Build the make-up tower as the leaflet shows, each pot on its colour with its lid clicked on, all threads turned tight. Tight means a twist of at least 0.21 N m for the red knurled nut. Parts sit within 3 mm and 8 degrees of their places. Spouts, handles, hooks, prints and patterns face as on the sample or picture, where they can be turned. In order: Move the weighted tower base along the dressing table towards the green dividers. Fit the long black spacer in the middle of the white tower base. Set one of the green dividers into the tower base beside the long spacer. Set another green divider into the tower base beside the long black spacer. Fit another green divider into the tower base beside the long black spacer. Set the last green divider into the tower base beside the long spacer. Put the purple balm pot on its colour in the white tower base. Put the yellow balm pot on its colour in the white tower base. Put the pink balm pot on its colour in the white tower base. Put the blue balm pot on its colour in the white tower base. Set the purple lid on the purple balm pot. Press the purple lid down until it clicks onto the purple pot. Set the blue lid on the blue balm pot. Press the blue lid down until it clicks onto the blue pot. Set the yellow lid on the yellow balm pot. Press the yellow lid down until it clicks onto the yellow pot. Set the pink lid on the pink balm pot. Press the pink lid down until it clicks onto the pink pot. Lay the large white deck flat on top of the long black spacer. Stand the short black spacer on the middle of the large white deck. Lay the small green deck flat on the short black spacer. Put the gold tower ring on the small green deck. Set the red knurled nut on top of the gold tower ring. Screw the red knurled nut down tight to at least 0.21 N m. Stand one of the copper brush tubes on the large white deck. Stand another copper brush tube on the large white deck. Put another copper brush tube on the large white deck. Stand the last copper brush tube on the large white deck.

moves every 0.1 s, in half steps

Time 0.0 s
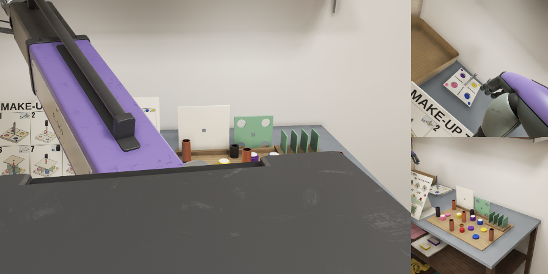C523 R395558479500600500486500599093t515490622i521603619m504605623r487605619l472601598e417516433

R502498500
hold
R502498498i501500500r500493502l500498501
Ri502500500m501500500r500464501l501481507
Rm502500500r501441485l504457503
Ri502500500m502500500r503437465l509439482
Rr505459461l509450468
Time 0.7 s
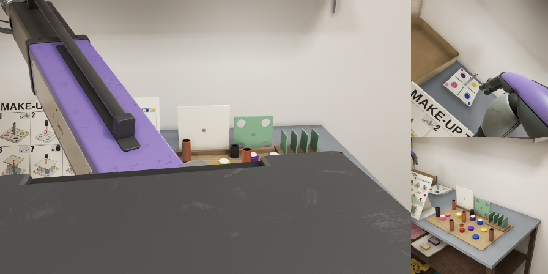C523 R395558479500600500486500599093t515490622i523603619m505605623r487560616l473573605e416516432

Rr503482470l507472469
Rr501497490l503491482
Rr500499493l502498494
R512498498t500504500i500497501m500496500l501499497
R528496498t500507500i500494502m500493500l501500499
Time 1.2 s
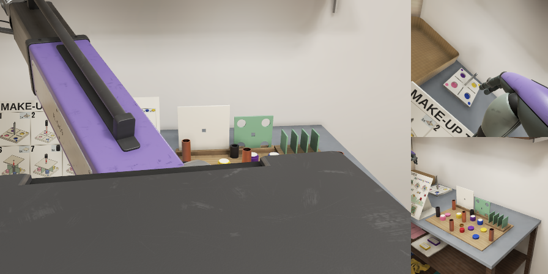C523 R395558479500600500486500599093t515490622i524603619m506605623r491532580l482533572e417516432

R558494496t500510500i500491503m500490500
R590494494t500511500i500492502m500489500
R616494491t500512500i500491502m500488500
R628496491t500512500i500491501m500488500
R634496491t500510500i500490501m500489500
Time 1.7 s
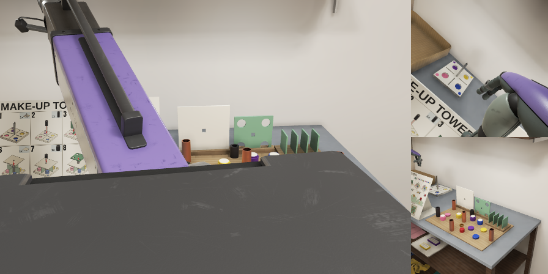C523 R415557478500600500486500599071t515505622i524591622m506590623r491532579l482532571e437516430

R634498493t500507500i500489500m500489500
R634498493t500506500i500489500m500489500
R634498493t500505500i500489500m500488500
R634498491t500505500i500489500m500489500
R632498491t500506500i500495500m500495500
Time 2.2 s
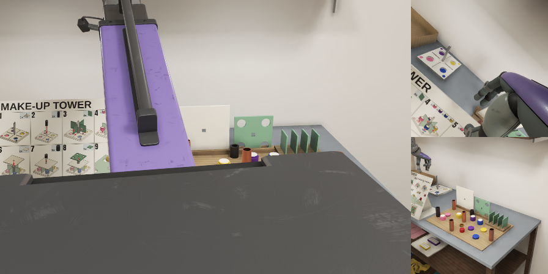C523 R452557476499600500486500599040t515517622i524573623m506571623r491532579l482532571e465517426

R634498493t500507500i500495500m500496500
R634498493t500508500i500496500
R632500493t500499500i500499500
R634500493t500508497i499494499m500495498r500499498l500500499
R632504491t500502500i500499500m501500500r500499499l500500501
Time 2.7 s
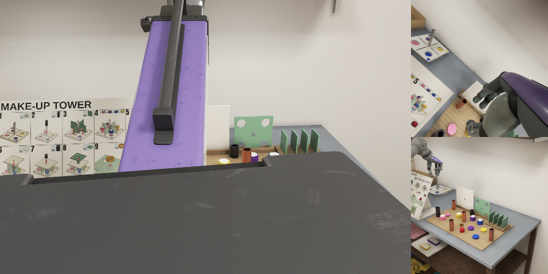C523 R486557474499600500486500599029t515523622i524568623m506566623r491532579l482532570e492517424

R634510491t500503500m500499500l500500501
R632516491t500508498i500497499m500497499r500499497l501500499
R630520493t499500500i500501500m500502500r500500499l501500500
R628530493t500501500
R626538494r500500501
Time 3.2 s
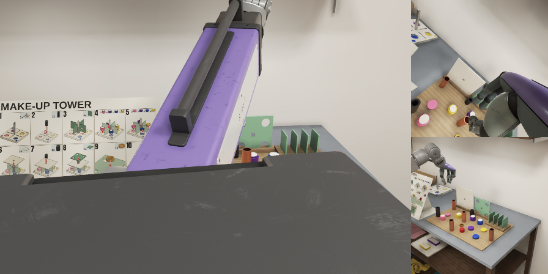C523 R519561472499600500486500599022t515529621i524566623m506566622r491531578l482532570e519521423

R620548492t500499501
R616558491
R610570492
R602582493
R588594495
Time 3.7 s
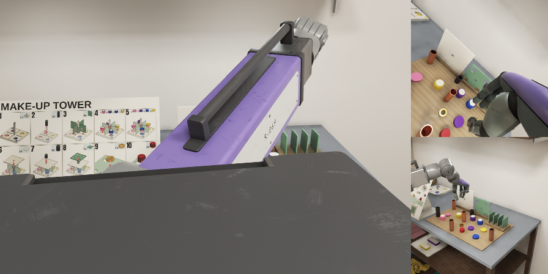C523 R548578470499600500486500599025t515528622i524567623m506567623r491531579l482532570e543533423

R576604496
R560612496
R548618496
R532618496
R520614497
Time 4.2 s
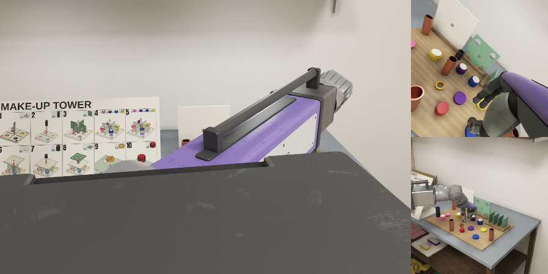C523 R563607470499600500486500599025t515528622i524567623m506567623r491531579l482532570e556557422

R510594499
R504566499
R500534500
hold
hold
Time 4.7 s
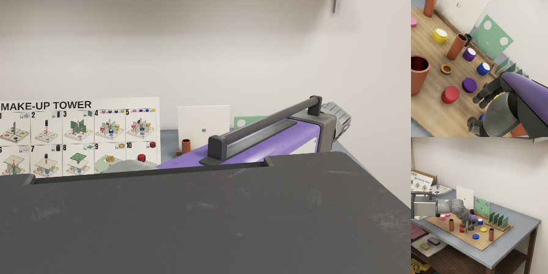C523 R564622470500600500486500599025t515528622i524567623m506567623r491531579l482532570e557570423

hold
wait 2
R500496498
hold
hold
R498500500
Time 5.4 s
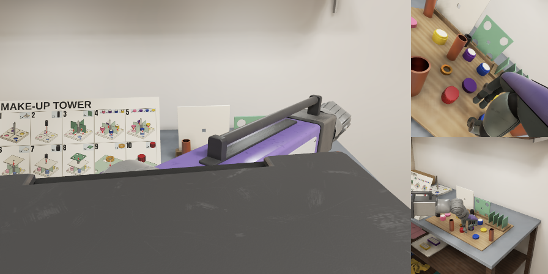C523 R564622469500600500486500599025t515528622i524567623m506567623r491531579l482532570e557569422

R498512500
R500524500
R500530498
R500530498
R500518500
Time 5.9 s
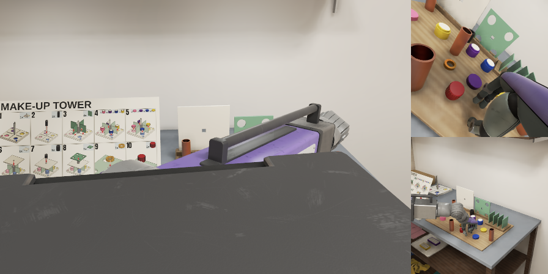C523 R564627469500600500486500599025t515528622i524567623m506567623r491531579l482532570e557574422

R500506500
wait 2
R500502498
R500506498
R500510498
R500512500
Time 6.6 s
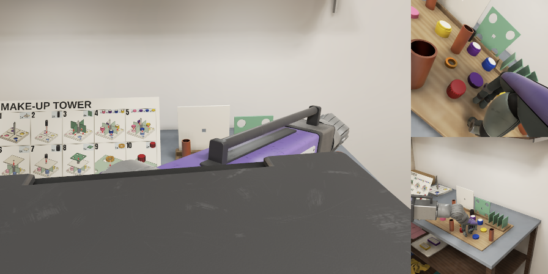C523 R564629469500600500486500599024t515528622i524567623m506567623r491531579l482532570e557576422

R498516500
R500500500i500501500
Rt501504500i500499500m500498500r500500498
R500500502t501507498i499497499m500497499r500499496l501499497
Rm500497499l502499496
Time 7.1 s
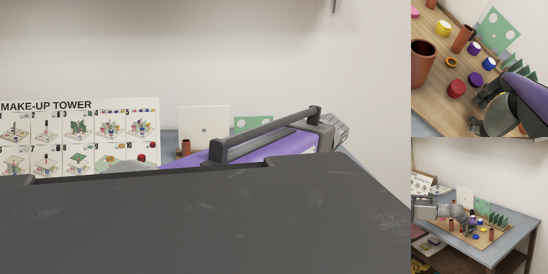C523 R564629469500600500486500599023t515529622i524567623m506567622r491531578l482532570e557575423

Rm500497499r500499496
Ri500499500r500499496l502499496
R500500498t499493502i501503501m500503501r500501503l500501502
R499504496r500501503
R499508494
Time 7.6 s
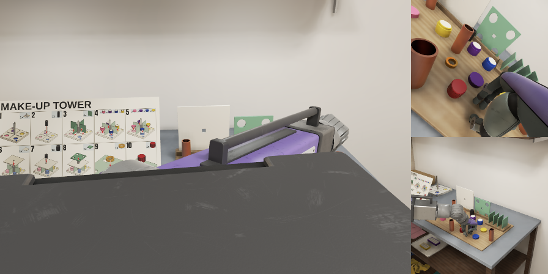C523 R564629469500600500486500599018t515533620i523566623m506565622r492531577l483532568e557576422

R501510492t500494502m500503502l499501502
R500510488t500493502m500503501l499501502
R500510484t500492503m500503502l499501502
R501510480t500492502
R501510478t500491502m500499501
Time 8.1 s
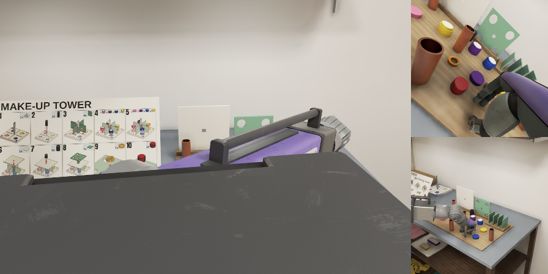C523 R564629466500600501486499599026t515529622i524567623m506573624r492531578l482533570e557576420

R501512478m501496500
R501512480m500493499
R502512484t499494502m500491499
R502510486m500490499
R501510490t499494502m500490499
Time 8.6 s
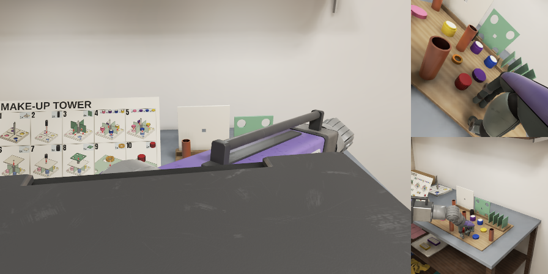C523 R565629463500600501486499599022t515530622i524567623m506567623r492531578l482533570e556576416

Rm500493499
hold
Rt500491502m500499499
Rm500502500
Rt500491502m500504500
R500502498t500491502m500504500e502500498
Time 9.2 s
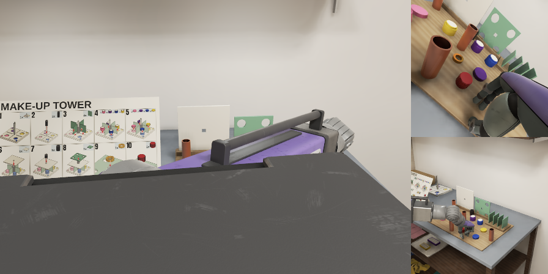C523 R565629462500600500486500599022t514529622i524567623m506564622r492531578l482533570e557575416

R500488498m500503500e502486498
R500470498t501492502e501470496
R500450500t501501500e500454498
R500444500t501506499e500448500
R500452500t500507498e500454500
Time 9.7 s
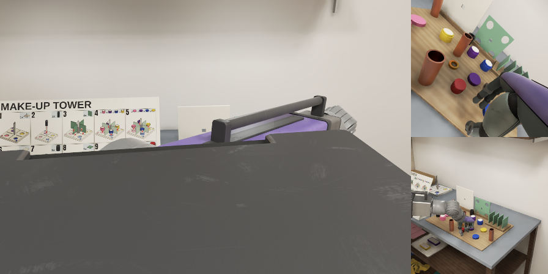C523 R565621462500600500486500599029t515523623i524567623m506567622r492531578l482533570e557567416

R500454500e500454500
R500454500e500456500
R500458498e500460498
R500462498e500462500
R500464500e500464500
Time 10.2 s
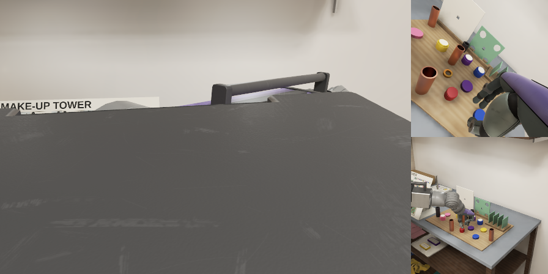C523 R565610462500600500486500599025t515528622i524567623m506567622r492531578l482533570e557556416

R500474500e500472502
hold
hold
hold
hold
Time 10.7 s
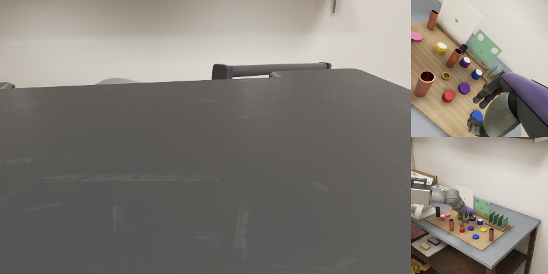C523 R565607462500600500486500599025t515528622i524567623m506567622r492531578l482533570e557553416

hold
B502498500
B508492500
B517482500
B527472500
R503502504 B536464500
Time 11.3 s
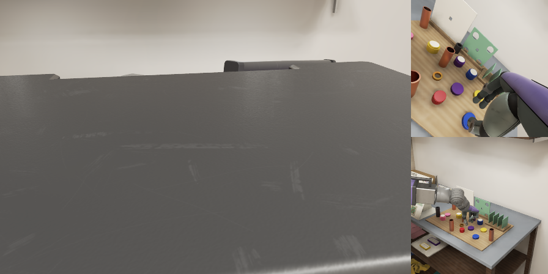C523 R570606469500600500486500599025t515528622i524567623m506567622r492531578l482533570e562553423

B541459500
B543457499
B541458499
B536462500
B530469500
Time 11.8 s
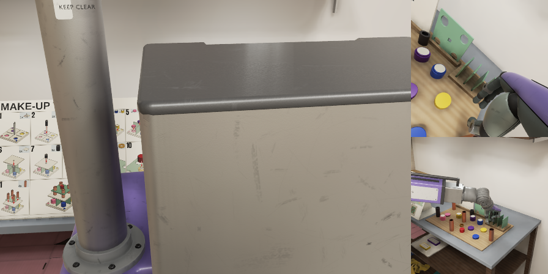C523 R589607494500600500486500599025t515528622i524567623m506567622r492531578l482533570e581553447

B522478500
B511489500
hold
hold
hold
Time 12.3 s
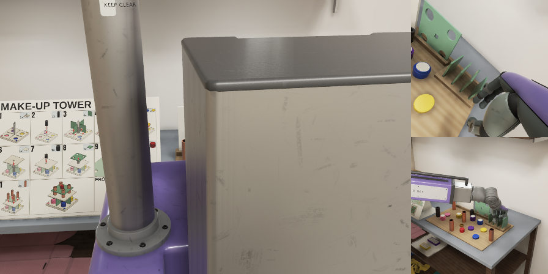C523 R594606500500600500486500599025t515528622i524567623m506567622r492531578l482533570e586553453

hold
hold
hold
R501496508500508500500
R500494518500518500500
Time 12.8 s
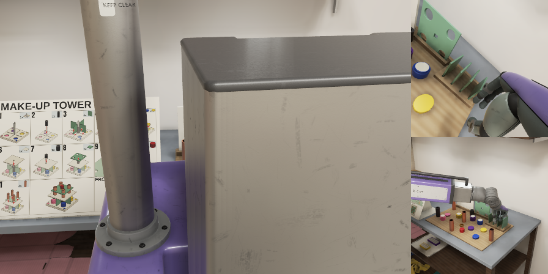C523 R594606500500600500488500599025t515528622i524567623m506567622r492531578l482533570e586553454

R503494536500534500500
R505496552500548500500
R506496564500560500500
R505496570502566498500
R506496574502568498500
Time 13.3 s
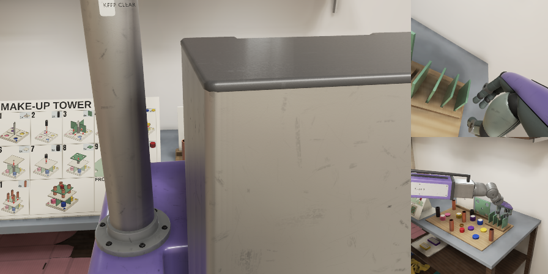C523 R595606513499600499530501595025t515528622i524567623m506567622r492531578l482533570e578552465

R506498574502568498500
R508498574500570498500
R507498572500568498500
R507498570502566498500
R506500564502560498500
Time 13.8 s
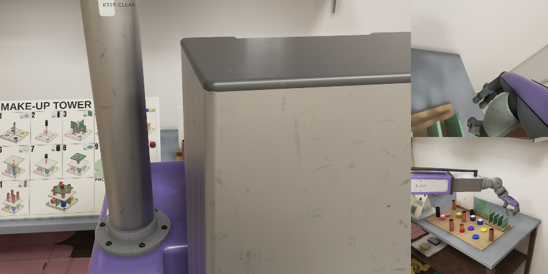C523 R597606532500600500578500562025t515528622i524567623m506567622r492531578l482533570e568552489

R505510550500548498500
R503526536500536500500
R501558522500522500500
R502582512500512500500
R501582504
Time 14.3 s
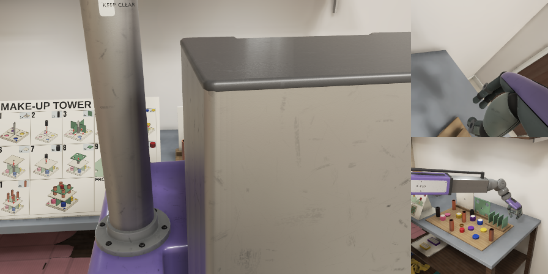C523 R598616541500600500593500538025t515528622i524567623m506567622r492531578l482533570e565562504

R500568500500502500500
R500548498
R500534498
R500518498
hold
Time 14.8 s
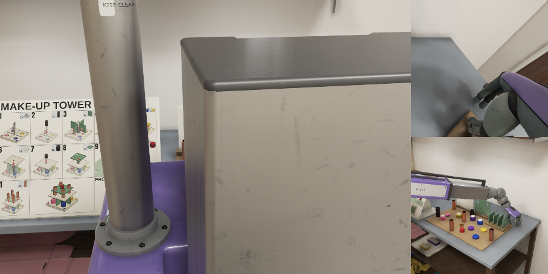C523 R598629541500600500593500537025t515528622i524567623m506567622r492531578l482533570e565572504

hold
hold
R501498496
R503498492
R504498487
R504498487
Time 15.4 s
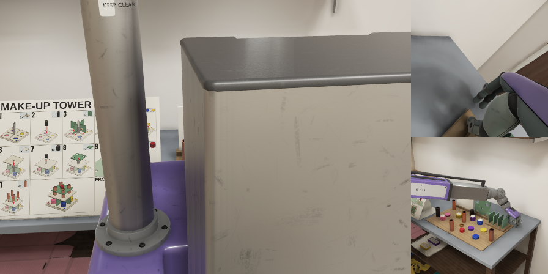C523 R598629540500600500593500537024t516528622i524567623m506567622r492531578l482533570e566572503

R504498487
R504498485
R506498483t495500500
R506498483t493499500
R506498483t492499500
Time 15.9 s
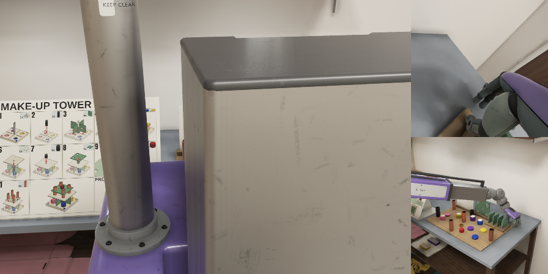C523 R599629537500600500593500537023t520529622i524567623m506567622r492531578l482533570e566572501

R506498483t491499500
R506498483t490499500
R504498483t489499500
R504498483t489498500
R506498481
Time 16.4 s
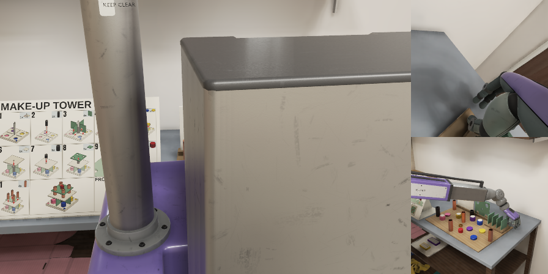C523 R600629534500600500593500537023t516530622i524567623m506567622r492531578l482533570e567572498

R506498481t490497500
R506498483
R504498483t491496500
R504498485
hold
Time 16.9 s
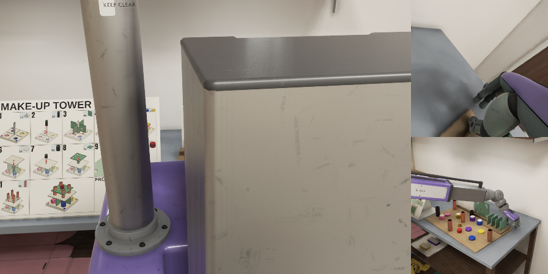C523 R601629532500600500593500537023t514530622i524567623m506567622r492531578l482533570e568572495

Rt492495500
hold
Rt495496501
Rt497496501
R499498496t498496501
Rt500496500
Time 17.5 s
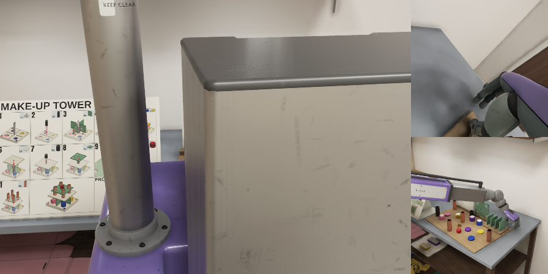C523 R602629531500600500593500537024t510528622i524567623m506567622r492531578l482533570e568572495

hold
R500490500t501497500
R501478504t502498501
R501464504t503500500
R498454502t503501500i500501500m500502500
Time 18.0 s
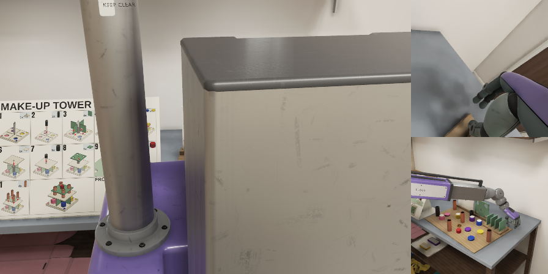C523 R602626532500600500593500537028t512525622i524567623m506567622r492531578l482533570e568569495

R496440501502500500500t503500499i500503500m500503500
R490426499t502500500
R472412500500494500500
R444402501500490500500
R414404503500486500500
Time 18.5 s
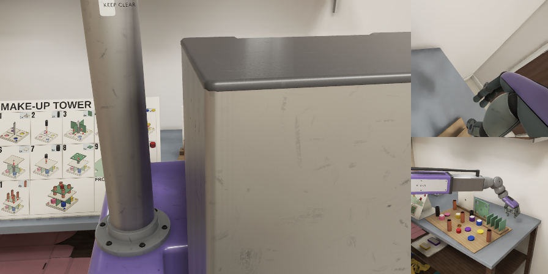C523 R596606532500600500592500540030t515525622i524570623m506570623r492531578l482533570e563553494

R394418506500482500500
R382436506500480500500
R376448506500478500500
R372460507500478500500
R368468507500476500500
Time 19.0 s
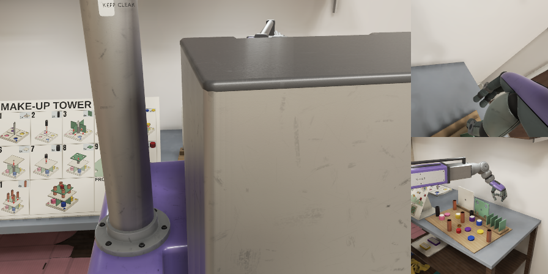C523 R566590534501600500583499555030t515525622i524570623m506570623r492531578l482533570e540539490

R366474508500476502500
R368478505500476502500
R366484506498476502500
R364486508498476502500
R364488508500476502500
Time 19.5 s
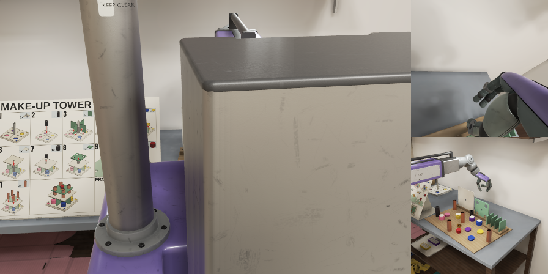C523 R532584536501600500570500571030t515525622i524570623m506570623r492531578l482533570e515535488

R364492508500476502500
R364494508500476502500
R366496508500476502500
R366496508500476502500
R364498506500476502500
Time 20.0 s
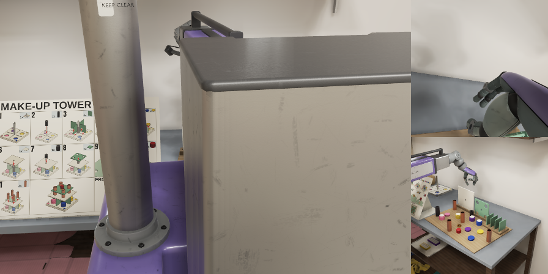C523 R497583538501600500554499584030t515525622i524570623m506570623r492531578l482533570e490533488

R364500508500476502500
R366500508500476502500
R366500508500476502500
R366500508500476502500
R368500507500478502500
